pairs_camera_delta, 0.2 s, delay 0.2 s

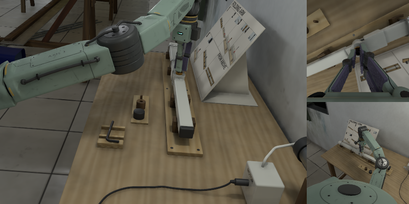R 89 -120 1121, -9 88 47, 44 -39 81, 9. Base. Camera 513, 9 -88 -47

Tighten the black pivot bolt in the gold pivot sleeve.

position x=+0 y=+0 z=+1 rotation rx=-4.6 ry=+45.0 rz=+24.1 grip=-9 | base forward=+0 left=+0 turn_left=+0.0
